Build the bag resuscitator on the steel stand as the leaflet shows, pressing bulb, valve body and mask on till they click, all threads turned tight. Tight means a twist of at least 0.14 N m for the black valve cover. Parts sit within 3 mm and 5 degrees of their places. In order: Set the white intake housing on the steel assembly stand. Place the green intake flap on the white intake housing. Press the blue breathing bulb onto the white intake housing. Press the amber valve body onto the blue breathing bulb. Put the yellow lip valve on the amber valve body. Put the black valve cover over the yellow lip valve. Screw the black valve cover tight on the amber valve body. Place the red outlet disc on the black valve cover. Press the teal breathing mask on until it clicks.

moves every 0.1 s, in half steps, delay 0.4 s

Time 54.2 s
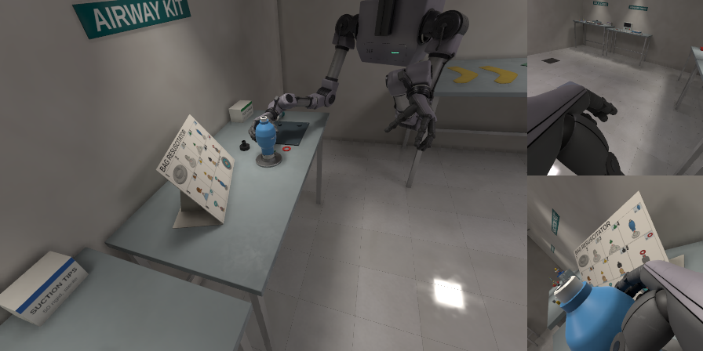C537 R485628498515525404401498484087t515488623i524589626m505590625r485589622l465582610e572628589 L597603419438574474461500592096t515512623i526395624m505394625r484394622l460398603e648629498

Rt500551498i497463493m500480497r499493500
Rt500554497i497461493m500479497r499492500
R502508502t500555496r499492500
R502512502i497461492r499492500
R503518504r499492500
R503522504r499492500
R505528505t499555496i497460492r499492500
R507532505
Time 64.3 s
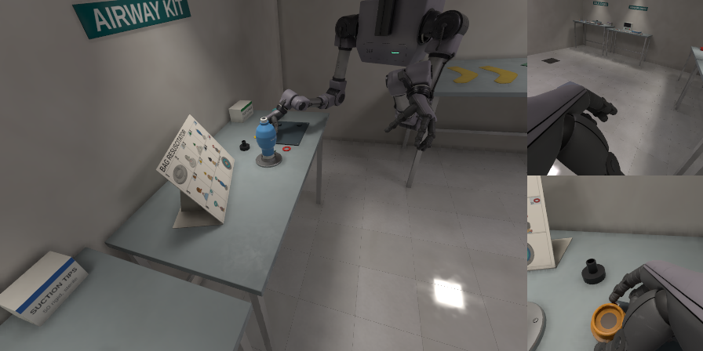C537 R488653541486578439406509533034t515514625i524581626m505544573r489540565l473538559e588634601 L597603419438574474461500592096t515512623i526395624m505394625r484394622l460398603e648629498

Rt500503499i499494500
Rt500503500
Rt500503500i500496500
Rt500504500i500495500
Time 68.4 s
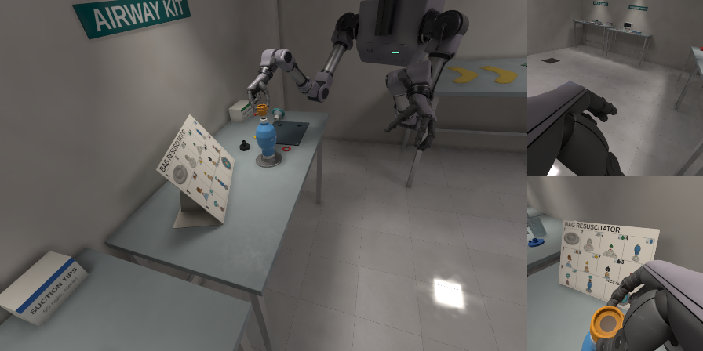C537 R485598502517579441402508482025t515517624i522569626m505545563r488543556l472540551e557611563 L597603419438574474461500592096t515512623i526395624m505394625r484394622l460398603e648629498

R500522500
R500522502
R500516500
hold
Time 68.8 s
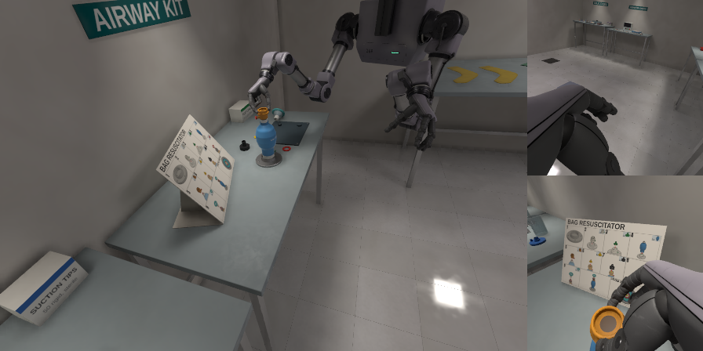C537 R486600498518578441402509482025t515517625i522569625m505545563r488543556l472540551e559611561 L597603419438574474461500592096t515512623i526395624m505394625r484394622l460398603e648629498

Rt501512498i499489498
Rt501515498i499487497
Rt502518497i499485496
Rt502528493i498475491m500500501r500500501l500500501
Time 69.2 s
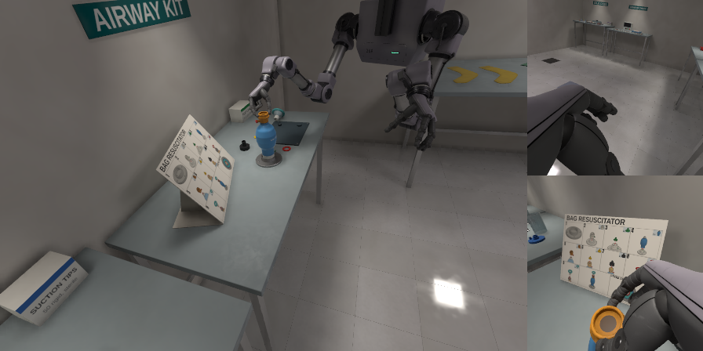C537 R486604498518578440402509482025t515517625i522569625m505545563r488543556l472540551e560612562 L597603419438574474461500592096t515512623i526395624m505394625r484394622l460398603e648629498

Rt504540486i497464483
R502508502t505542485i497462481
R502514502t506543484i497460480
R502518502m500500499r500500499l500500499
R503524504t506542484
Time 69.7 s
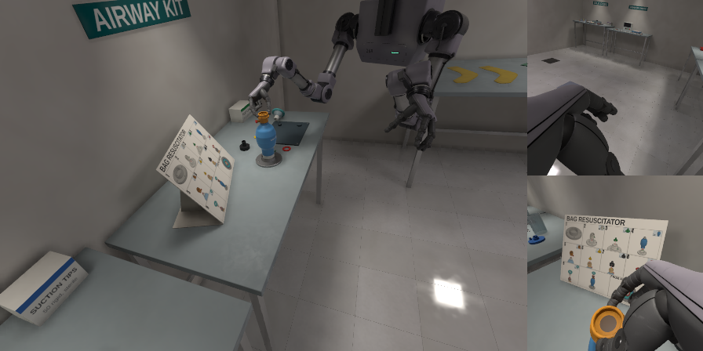C537 R485604498518578440402509482024t515518624i522569625m505545563r488543556l472540551e560612562 L597603419438574474461500592096t515512623i526395624m505394625r484394622l460398603e648629498

R505528503
R507534505
R509538504
R509544504
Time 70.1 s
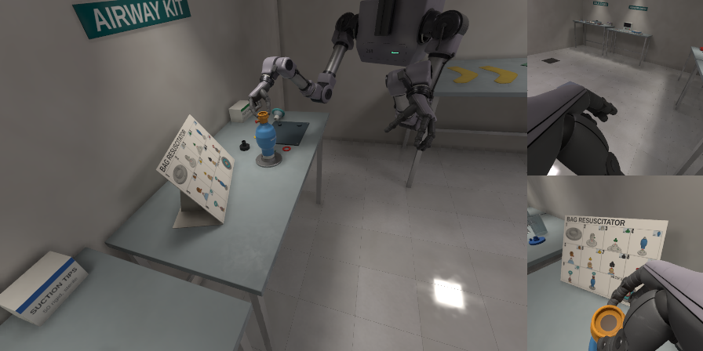C537 R485604498518578440402508482023t515519624i522569625m505545563r488543556l472540551e561613562 L597602419438574474461500592096t515512623i526395624m505394625r484394622l460398603e648629498

R509544504
hold
hold
hold
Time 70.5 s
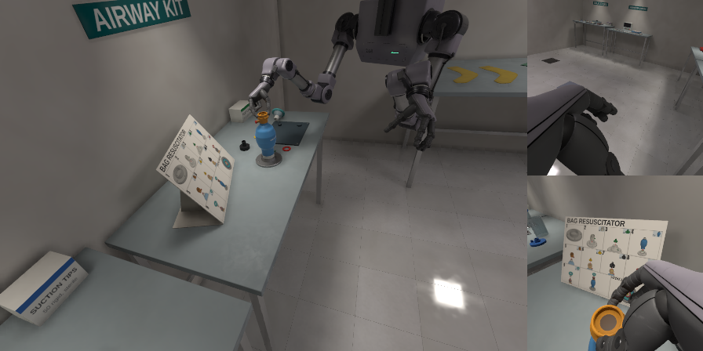C537 R485605498517577439402507482023t516519624i522569625m505545562r488543556l472540551e561613563 L597602419438574474461500592096t515512623i526395624m505394625r484394622l460398603e648629498

R509538502
R509530502
R509524502
R506516501
R504508499
R502500500
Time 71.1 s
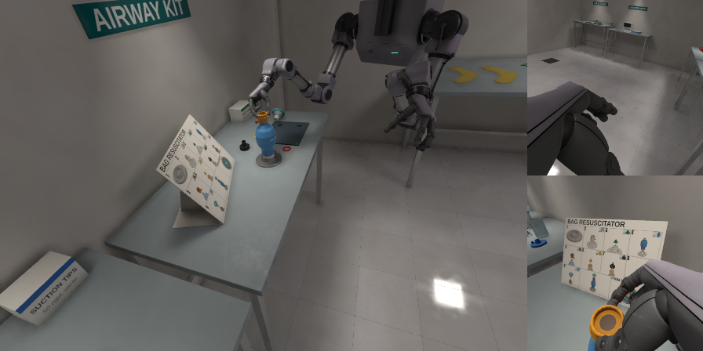C537 R485605498517577438402507482023t517519624i522569625m505545562r488543556l472540551e561614564 L596602419438574474461500592096t515512623i526395624m505394625r484394622l460398603e648629498

R502492500
R500484500
R500482498
hold
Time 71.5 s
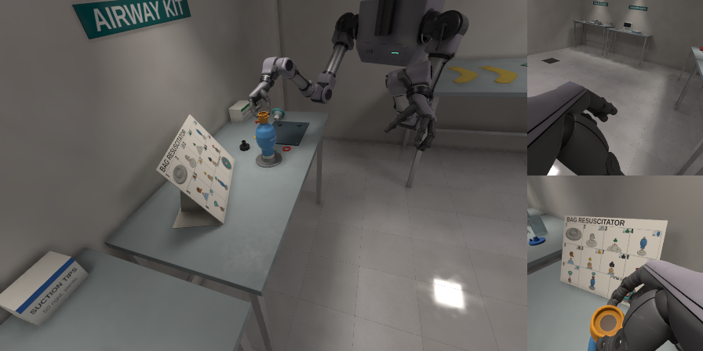C537 R485604498517578440402508482023t515519624i522569625m505545562r488543556l472540551e561613563 L597603419438574474461500592096t515512623i526395624m505394625r484394622l460398603e648629498

hold
hold
R498504500t510541484
R498508500
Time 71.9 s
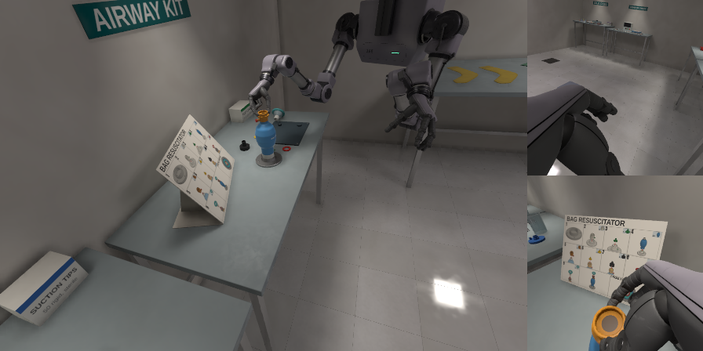C537 R486602498518578441402509482022t511520624i522569625m505545562r488543556l472540551e560611561 L597603419438574474461500592096t515512623i526395624m505394625r484394622l460398603e648629498

R498510500
R500510500
hold
R500500500t510535489i497465484r500501500
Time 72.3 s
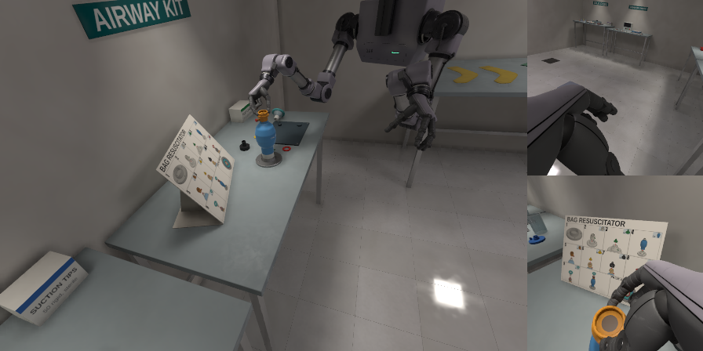C537 R486602498518578441402509482022t512520624i522569625m505545562r488543556l472540551e560611561 L597603419438574474461500592096t515512623i526395624m505394625r484394622l460398603e648629498

Rt510534489i497466485
Rt510538487i497462482
Rt509542484i497459479
hold
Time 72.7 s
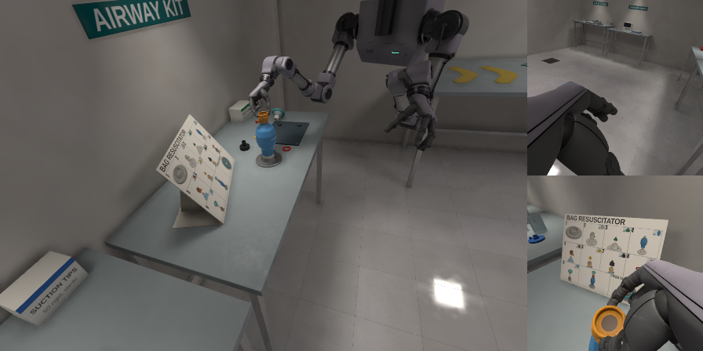C537 R486604498518578441402509482022t513520624i522569626m505545562r488543556l472540551e560612562 L597603419438574474461500592096t515512623i526395624m505394625r484394622l460398603e648629498

R500500500t506531491i498470488
Rt502509499i499491498
Rt500499500i500501500
hold
Rt501500500i500501500
Rt501500500
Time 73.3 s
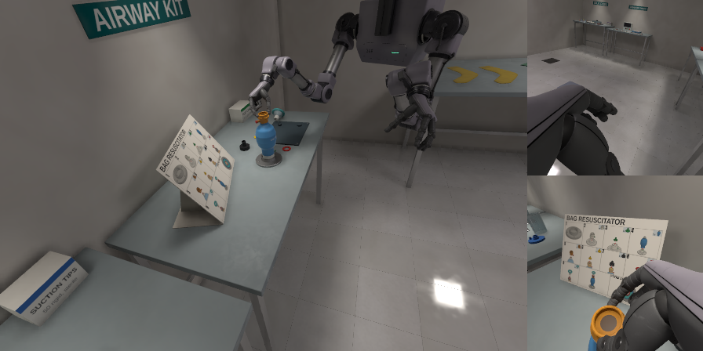C537 R486604498518578440402509482023t515519624i522569625m505545562r488544556l472540551e560612562 L597603419438574474461500592096t515512623i526395624m505394625r484394622l460398603e648629498

Rt500497500i500502500
Rt500495500i500507500m500499504r500498503l500499503
Rt500493500i501510500m500499506r500497506l501498505
Rt500493500i501511500r500497506l501498506
Rm500500506r500498506l500499505
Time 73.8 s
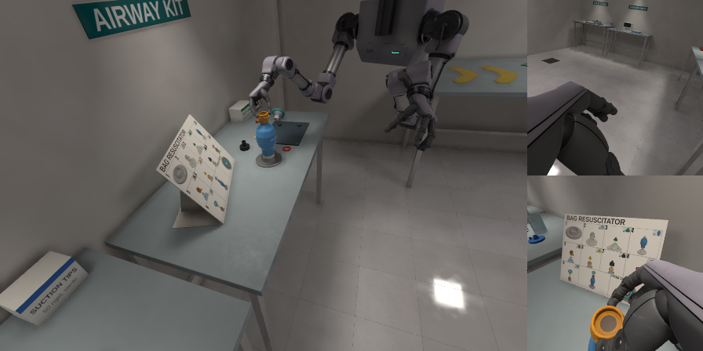C537 R486604498518578441402509482028t515516625i523572626m505545562r488544555l472540551e560612562 L597603419438574474461500592096t515512623i526395624m505394625r484394622l460398603e648629498

Rt500498500m500500506r500500505l500499504
R498496502r500500504
R497478507
R495460515m500500501
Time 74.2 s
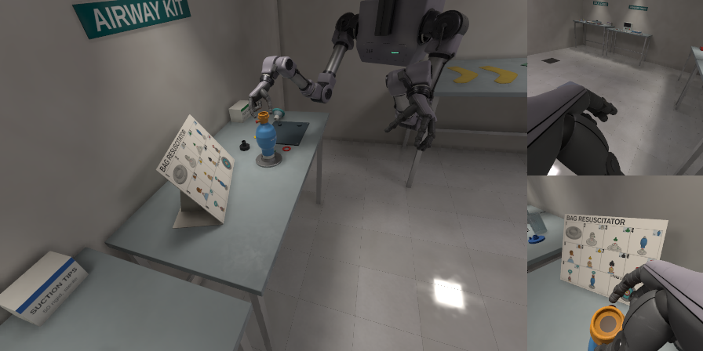C537 R486604498518578441402509482040t515509625i524582626m505544568r489540561l473538556e560612562 L597603419438574474461500592096t515512623i526395624m505394625r484394622l460398603e648629498

R491452535500504500500t500501500
R489466555500510498500
R490508571500522498500
R491552577499532496500
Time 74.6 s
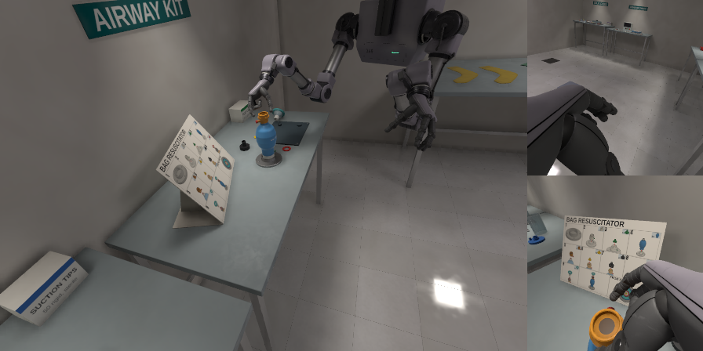C537 R485601499518578440402509482042t515508625i524584626m505544574r489540566l473537559e559612562 L597603419438574474461500592096t515512623i526395624m505394625r484394622l460398603e648629498

R496574578499538496500
R494576579499538496500
R492576579499538496500
R491572577501538496500
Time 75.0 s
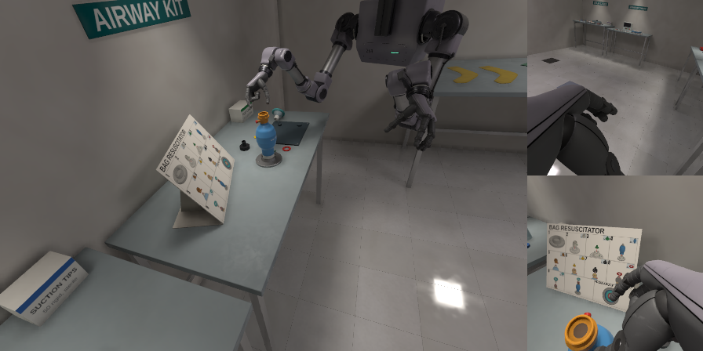C537 R482600513510578438401510497041t515508624i524584626m505544574r489540566l473537559e557615571 L597603419438574474461500592096t515512623i526395624m505394625r484394622l460398603e648629498

R493572577501538496500
R493574577499540496500
R494576579499540496500
R493574577500538498500
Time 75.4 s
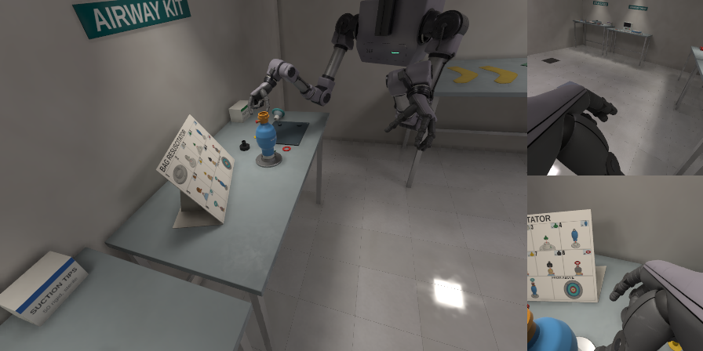C537 R481614528496577437403513522041t515508625i524584626m505544574r489540566l473537559e564623582 L597603419438574474461500592096t515512623i526395624m505394625r484394622l460398603e648629498

R493574577500538498500
R493574575497538496500
R493576577497538496500
R494566571500536498500
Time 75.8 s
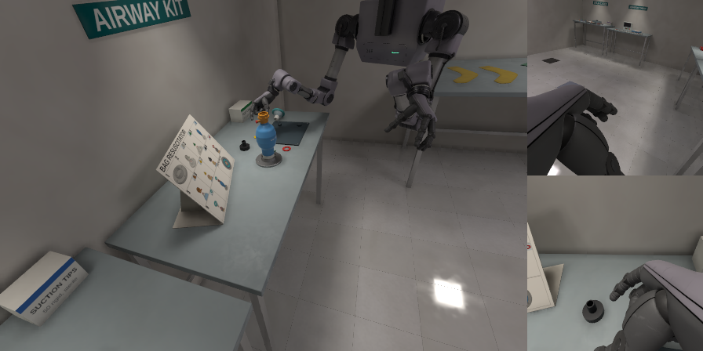C537 R478630545481577440414516549041t515508625i524584626m505544574r489540566l473537559e571629596 L597603419438574474461500592096t515512623i526395624m505394625r484394622l460398603e648629498

R497540544500522498500
R497514515500508500500
hold
R500500498
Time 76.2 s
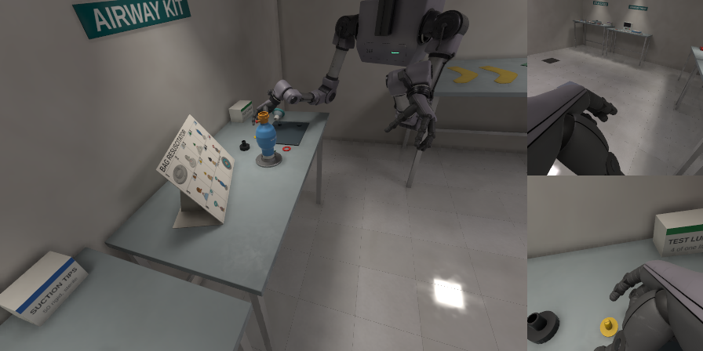C537 R476646562466577446431519570041t515508625i524584626m505544574r489540566l473537559e577631608 L597603419438574474461500592096t515512623i526395624m505394625r484394622l460398603e648629498

R499502496i500498500
R493516485t500503500i499495500
R487528474t500507500i499492500
R486532472t500510500i499490500
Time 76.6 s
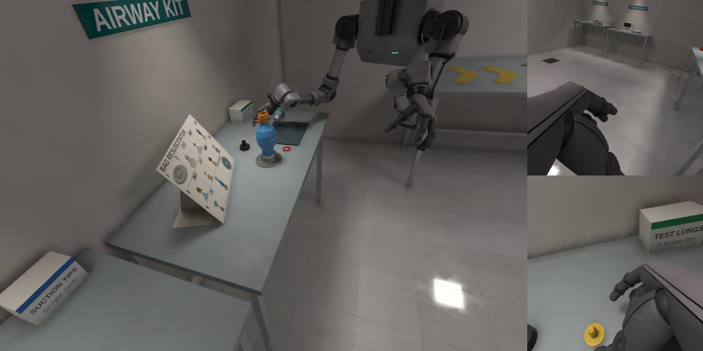C537 R476649565463577448436519574041t515508625i524584626m505544574r489540566l473537559e578631612 L597603419438574474461500592096t515512623i526395624m505394625r484394622l460398603e648629498

R487528478t500509500i499495500
R489524484t500497500
R489520488t501508498i499487497m500500499r500500499l500500499
R494512491t500499500i500498500m500500501r500500501l500500501
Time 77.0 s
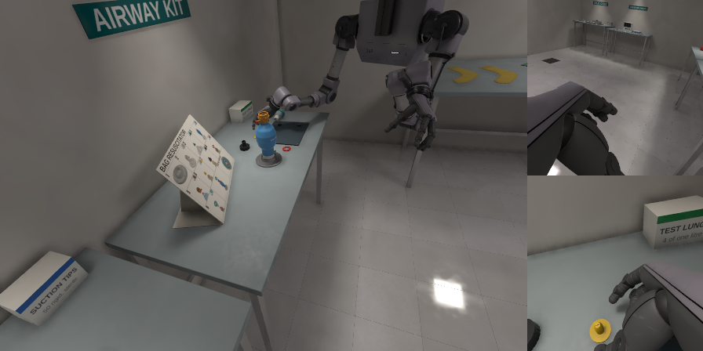C537 R474653562463577448436519574034t515512625i523578626m505544574r489540566l473537559e578631608 L597603419438574474461500592096t515512623i526395624m505394625r484394622l460398603e648629498

Rt500504500r500500501
Rm500500501r500500501l500500501
hold
hold
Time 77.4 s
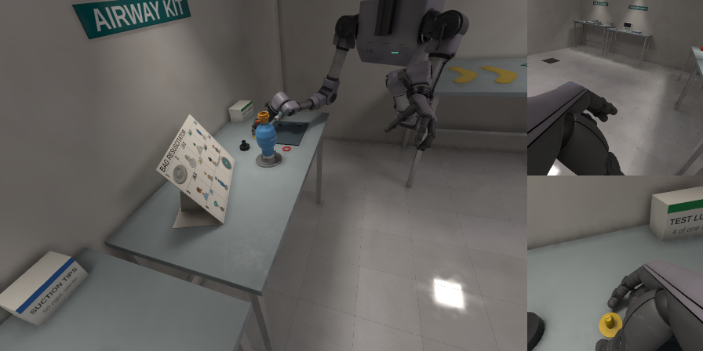C537 R472658558463577448436519574023t515519624i522568625m505544574r489540566l473537559e577631603 L597603419438574474461500592096t515512623i526395624m505394625r484394622l460398603e648629498

Rt500501500i500499500
Rt500504500i499495500
Rt500506500i499494500
Ri499494500
Rt500505500i499494500
Rt500504500i499494500
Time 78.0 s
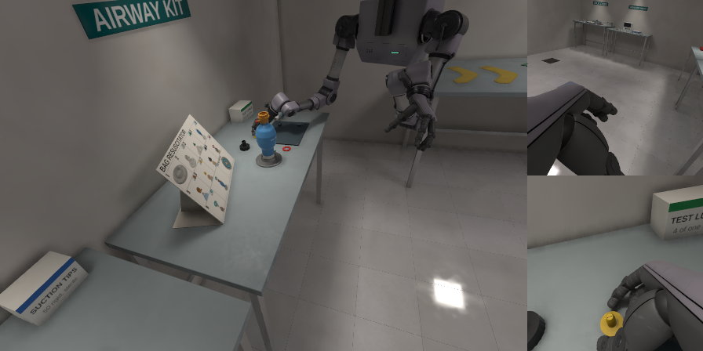C537 R472658558463577448436519574023t515520624i523572626m505544575r489540567l473537560e577631603 L597603419438574474461500592096t515512623i526395624m505394625r484394622l460398603e648629498

Rt500504500i499494500
Rt500505500i499493500
Rt500505500i499494500
Rt500505500
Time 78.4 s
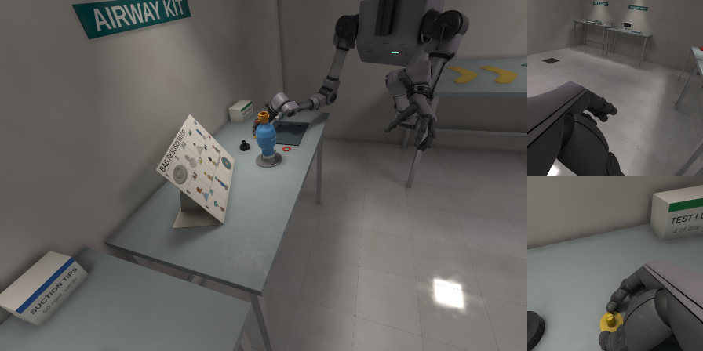C537 R472658558463577448436519574013t515527624i522564626m505544575r489540567l473537560e577631603 L597603419438574474461500592096t515512623i526395624m505394625r484394622l460398603e648629498

Rt500505500
Rt500502499i499495498r500500499
Rt500506498i499491497m500500497r500500497l500500498
R500494500t500504498i499492497
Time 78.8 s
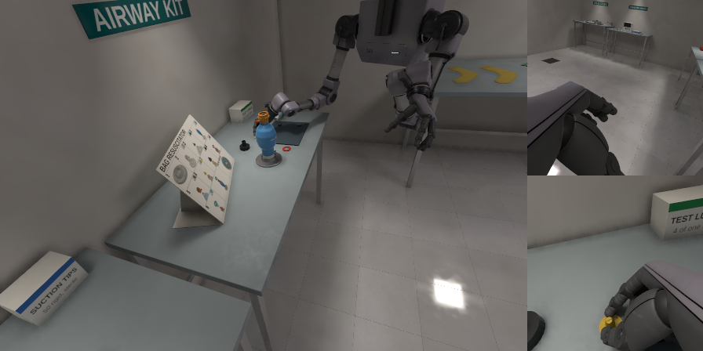C537 R472658558463577448436519574004t515532625i521557626m505544575r489540567l473537560e577631603 L597603419438574474461500592096t515512623i526395624m505394625r484394622l460398603e648629498

R500482500t501507498m500500497r500500497l500500497
R499462496500498500500m500500497r500500497
R500442490500494500500m500500497r500500497l500500498
R505424473500486500500m500500497r500500497l500500498
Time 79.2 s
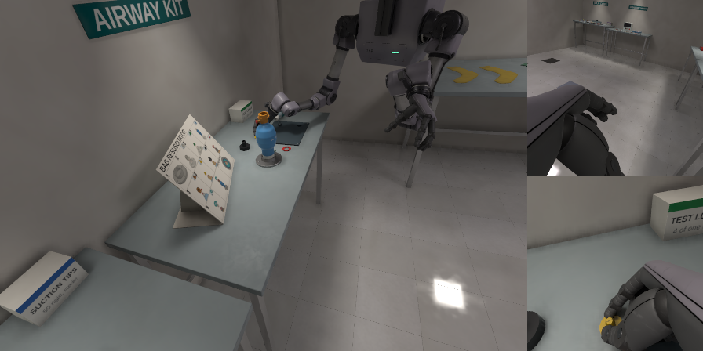C537 R472658558463577448436519574002t514533624i521555626m505544573r489540565l473537559e577631603 L597603419438574474461500592096t515512623i526395624m505394625r484394622l460398603e648629498

R508416451502476500500
R512414438500468498500m500500498r500501498l500501498
R515412432500466498500t503507498m500500498
R514414436500466500500t503508498i500493498m500500498r500501499
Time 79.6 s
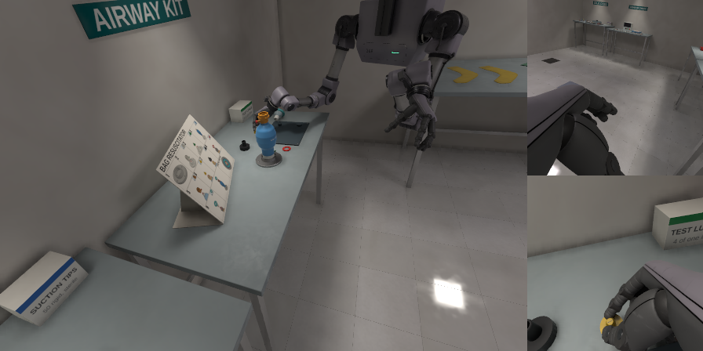C537 R472649557464577447433519572002t514533624i521554625m505544569r489540561l473537556e575631602 L597603419438574474461500592096t515512623i526395624m505394625r484394622l460398603e648629498

R513412434500466500500i499492497m500500498r500501499l500501499
R513414434500466500500
R513414434500466500500m500501498r500501499l500501499
R513412434500466500500t502507499i500494498l500501499
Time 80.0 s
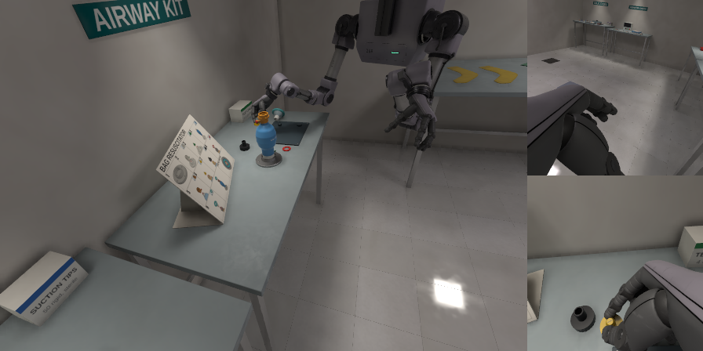C537 R475630543478578441419519555001t514533624i521554626m505544567r488541559l473538554e571629594 L597603419438574474461500592096t515512623i526395624m505394625r484394622l460398603e648629498

R513410432500466498500t502506499m500500501
R512414430498466498500t502507498r500500501
R512420430498464500500t501506498r500499501l500499501
R517448421500464500500t501507498i499493498
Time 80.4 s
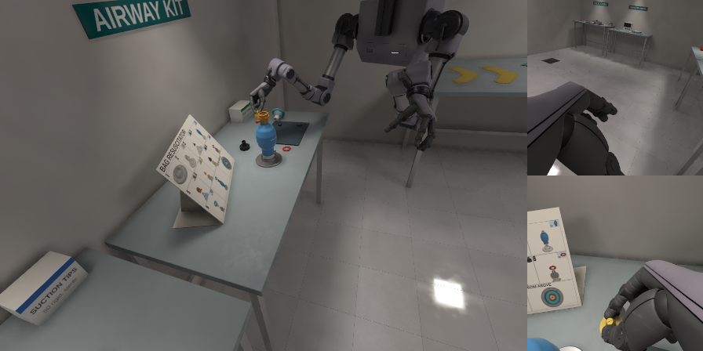C537 R479612529493578438408518534002t515533624i521554626m505545565r488542558l472539553e564623582 L597603419438574474461500592096t515512623i526395624m505394625r484394622l460398603e648629498

R520490408500466500500t501506499
R519512423500474498500i500494498
R509510465498488500500i499493497
Rt502508498
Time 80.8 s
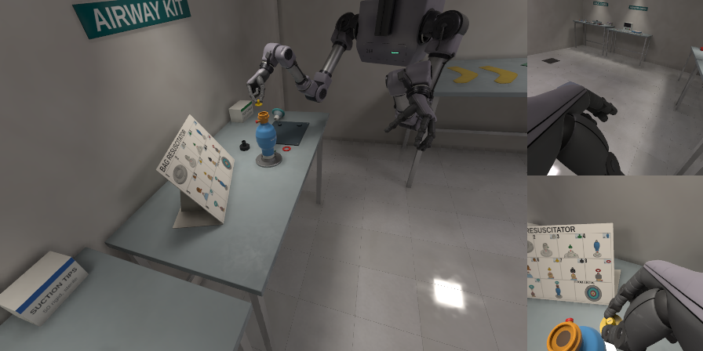C537 R482594514509577437402519509001t515533624i521555626m505544566r488542559l472539553e555612568 L597603419438574474461500592096t515512623i526395624m505394625r484394622l460398603e648629498

Rt502505498i500495498
R500500500t500501501i501506502m500500506r500499506l500499505
hold
Rm500500506r500499506l500499505
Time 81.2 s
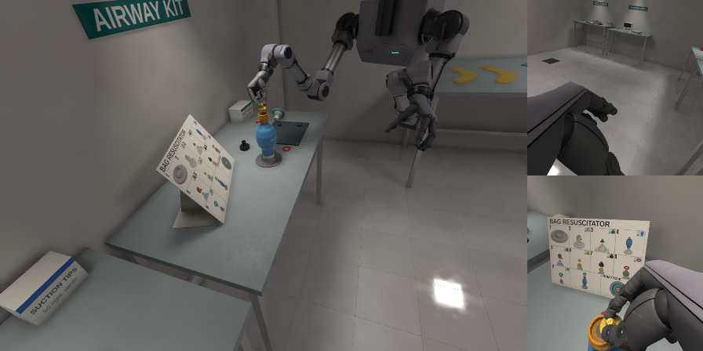C537 R485595502519577439402519494000t515535624i521552625m505544566r488541559l473539553e556607560 L597603419438574474461500592096t515512623i526395624m505394625r484394622l460398603e648629498

Rm500500504
hold
R500500498
hold
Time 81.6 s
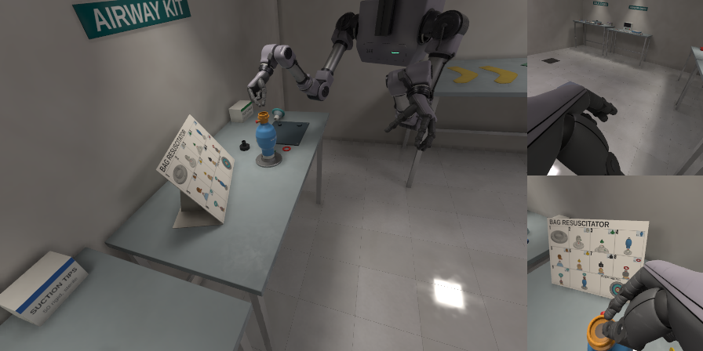C537 R485595502519577439402519494000t515538625i521555626m505544571r489540564l473538558e556608560 L597603419438574474461500592096t515512623i526395624m505394625r484394622l460398603e648629498

hold
hold
hold
hold
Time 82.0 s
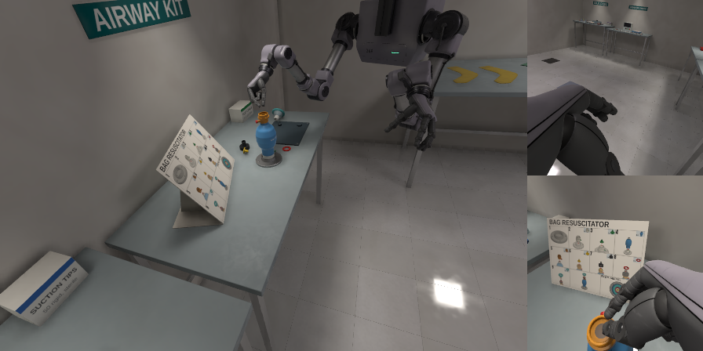C537 R485595502519577439402519494000t515538625i521555626m505544574r489540566l473537559e556608560 L597603419438574474461500592096t515512623i526395624m505394625r484394622l460398603e648629498

hold
hold
hold
hold
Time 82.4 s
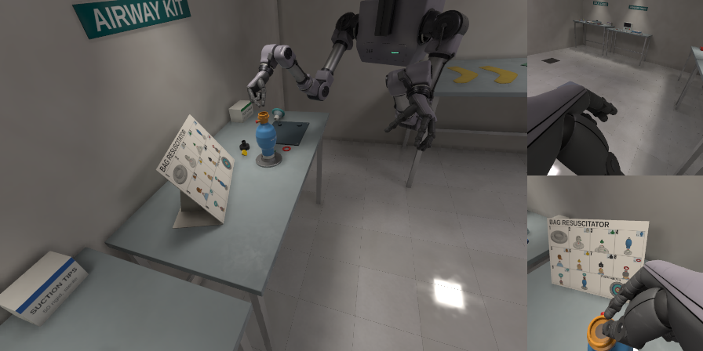C537 R485595502518577439402519494000t515538625i521555626m505544574r489540566l473537559e556608560 L597603419438574474461500592096t515512623i526395624m505394625r484394622l460398603e648629498

hold
hold
hold
hold
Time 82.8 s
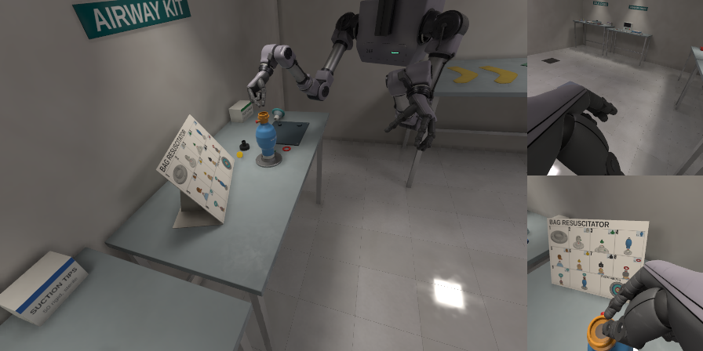C537 R485595502518577439402519494000t515538625i521555626m505544574r489540566l473537559e556608560 L597603419438574474461500592096t515512623i526395624m505394625r484394622l460398603e648629498

hold
hold
hold
hold
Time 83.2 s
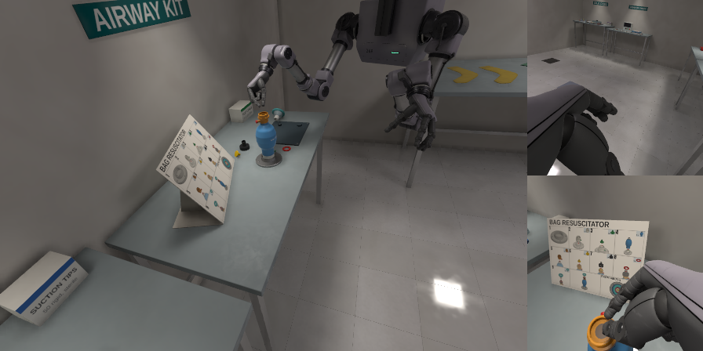C537 R485595502518577439402519494000t515538625i521555626m505544574r489540566l473537559e556608560 L597603419438574474461500592096t515512623i526395624m505394625r484394622l460398603e648629498

hold
hold
hold
hold
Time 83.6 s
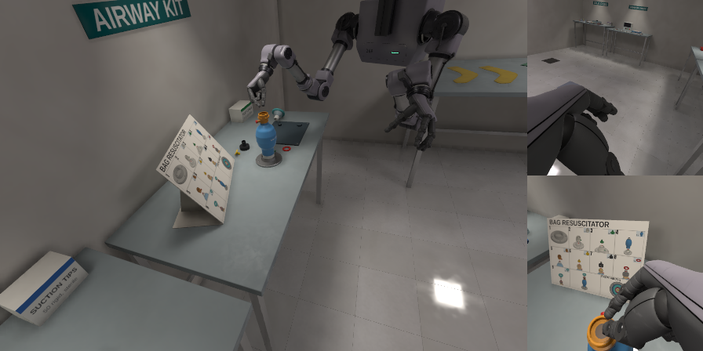C537 R485595502518577439402519494000t515538625i521555626m505544574r489540566l473537559e556608560 L597603419438574474461500592096t515512623i526395624m505394625r484394622l460398603e648629498

hold
hold
R496508540500512500500t499498500i500502500
R494518579500524500500t500495500i501505500
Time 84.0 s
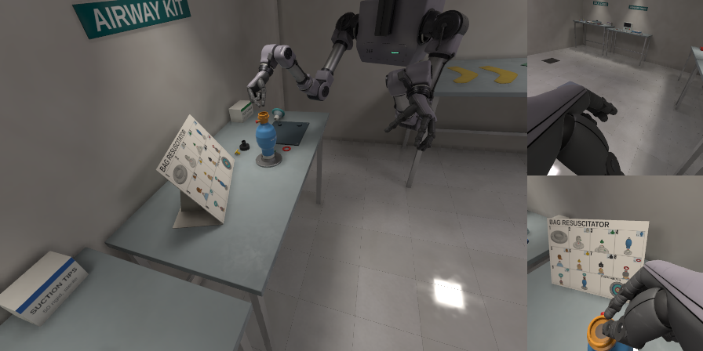C537 R485595502518577439402519494000t515538625i521555626m505544574r489540566l473537559e556608560 L597603419438574474461500592096t515512623i526395624m505394625r484394622l460398603e648629498

R492538593500530500500t500491500i501508500
R493554587500530500500t500489500i501510500
R494564581500530500500t500489500i501511500
R493562577500528500500t500490500i501510500
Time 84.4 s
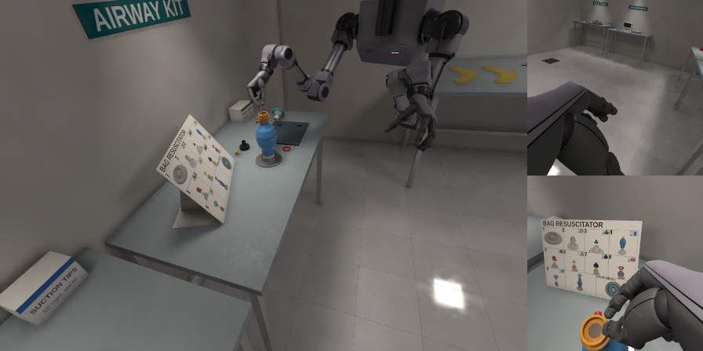C537 R484596507515577438402519500000t515537625i521556626m505544574r489540566l473537559e556609562 L597602419438574474461500592096t515512623i526395624m505394625r484394622l460398603e648629498

R494564579500528500500
R494564579500530500500
R494564579500530500500
R493562577500530500500
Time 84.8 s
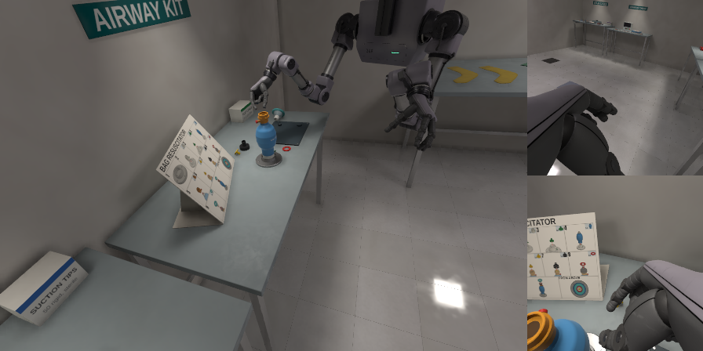C537 R483607525501577436404519521016t515525625i522568626m505544574r489540566l473537559e560620576 L597603419438574474461500592096t515512623i526395624m505394625r484394622l460398603e648629498

R494562579500530500500
R494558573500526500500
R497536544500516500500
R497512515
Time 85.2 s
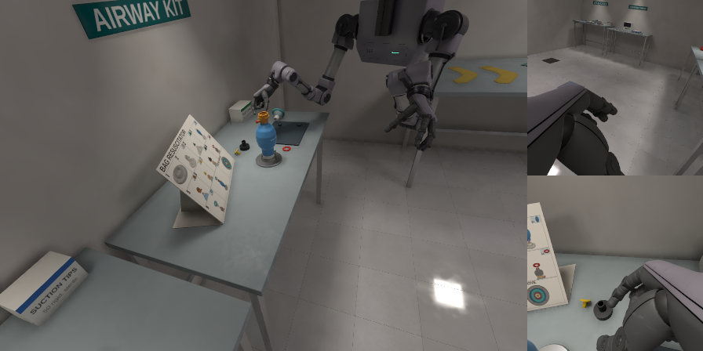C537 R481621542487577437411519541023t515520625i523573626m505544574r489540566l473537559e567627594 L597603419438574474461500592096t515512623i526395624m505394625r484394622l460398603e648629498

hold
R500500498
R500500498502498500500t500504500i500497500
R492502489509488502500t500507500i500494500
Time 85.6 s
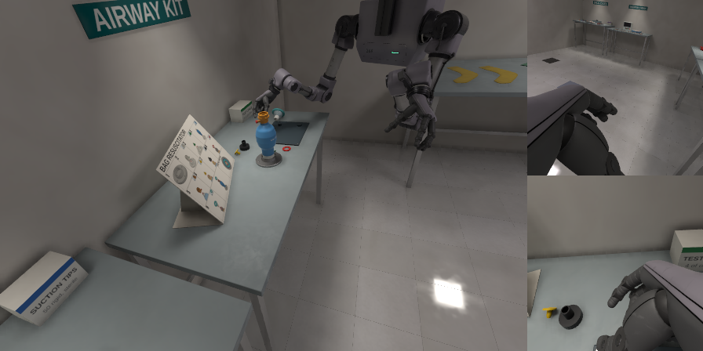C537 R479630555477576440418519555023t515520625i523573626m505544574r489540566l473537559e572629608 L597603419438574474461500592096t515512623i526395624m505394625r484394622l460398603e648629498

R481502477518476507500
R478502470522470508500t500507499i499494499
R478504470524470507500t501519494i498482494m500500497r500500498l500500498
R478504472522470508500t500500499i500499500m500499500r500500501l500500501
